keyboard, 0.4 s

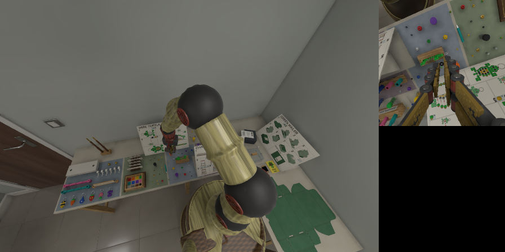R -116 831 417, 0 100 -1, -99 0 10, 7. Base. Camera 1110, 0 79 61, 100 0 0

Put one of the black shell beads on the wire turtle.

> d19 f62 w17 e31 x1
